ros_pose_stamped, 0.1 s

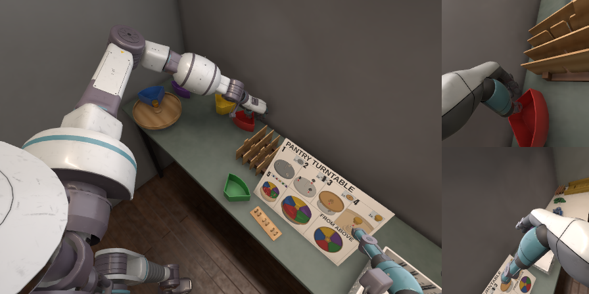R 610 -46 586, 41 74 -54, 88 -48 1, 119, tips 21 -14 152, 30 130 154, 6 130 154. L 541 730 74, 4 34 -94, -99 13 0, 22, tips 22 -38 154, 34 -79 155, 9 -80 154. Base. Camera 303 -108 1024, 4 57 -82, 100 -9 -1
right_pose: {position: {x: 0.6099, y: -0.0457, z: 0.5859}, orientation: {x: -0.753, y: -0.451, z: -0.414, w: 0.241}}
right_gripper: {position: 0.1190}
right_thumb: {thumb_x: 0.0213, thumb_y: -0.0136, thumb_z: 0.1519}
right_index: {index_x: 0.0299, index_y: 0.1297, index_z: 0.1536}
right_middle: {middle_x: 0.0058, middle_y: 0.1303, middle_z: 0.1545}
left_pose: {position: {x: 0.5405, y: 0.7297, z: 0.0743}, orientation: {x: -0.650, y: 0.740, z: 0.116, w: 0.131}}
left_gripper: {position: 0.0215}
left_thumb: {thumb_x: 0.0217, thumb_y: -0.0377, thumb_z: 0.1535}
left_index: {index_x: 0.0337, index_y: -0.0790, index_z: 0.1547}
left_middle: {middle_x: 0.0090, middle_y: -0.0803, middle_z: 0.1541}
base: {forward: 0.0000, left: 0.0000, turn_left: 0.000}

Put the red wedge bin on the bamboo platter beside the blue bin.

right_pose: {position: {x: 0.6100, y: -0.0455, z: 0.5860}, orientation: {x: -0.753, y: -0.452, z: -0.414, w: 0.241}}
right_thumb: {thumb_x: 0.0212, thumb_y: -0.0135, thumb_z: 0.1519}
right_index: {index_x: 0.0300, index_y: 0.1295, index_z: 0.1536}
right_middle: {middle_x: 0.0057, middle_y: 0.1302, middle_z: 0.1545}
left_pose: {position: {x: 0.5406, y: 0.7297, z: 0.0593}, orientation: {x: -0.649, y: 0.740, z: 0.116, w: 0.132}}
left_gripper: {position: 0.0132}
left_thumb: {thumb_x: 0.0217, thumb_y: -0.0427, thumb_z: 0.1535}
left_index: {index_x: 0.0337, index_y: -0.0740, index_z: 0.1547}
left_middle: {middle_x: 0.0090, middle_y: -0.0763, middle_z: 0.1541}
base: {forward: 0.0000, left: 0.0001, turn_left: 0.000}
